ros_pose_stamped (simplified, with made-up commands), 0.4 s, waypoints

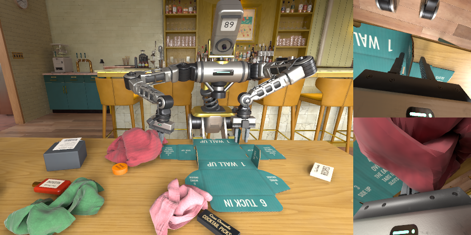R 346 -359 23, -7 -16 -99, -42 -89 17, 2. L 319 53 21, 0 0 -100, 6 100 0, 40. Base. Camera 1191 -316 402, -96 5 -28, 5 100 0
right_pose: {position: {x: 0.3457, y: -0.3590, z: 0.0226}, orientation: {x: 0.973, y: -0.215, z: -0.016, w: 0.084}}
right_gripper: {position: 0.0024}
left_pose: {position: {x: 0.3189, y: 0.0528, z: 0.0211}, orientation: {x: 0.032, y: 0.999, z: -0.002, w: 0.001}}
left_gripper: {position: 0.0404}
base: {forward: 0.0000, left: 0.0000, turn_left: 0.000}

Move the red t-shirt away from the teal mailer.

right_pose: {position: {x: 0.3457, y: -0.3589, z: 0.0205}, orientation: {x: 0.973, y: -0.215, z: -0.017, w: 0.085}}
right_gripper: {position: 0.0051}
left_pose: {position: {x: 0.3193, y: 0.0526, z: 0.0210}, orientation: {x: 0.032, y: 0.999, z: -0.001, w: -0.002}}
left_gripper: {position: 0.0004}
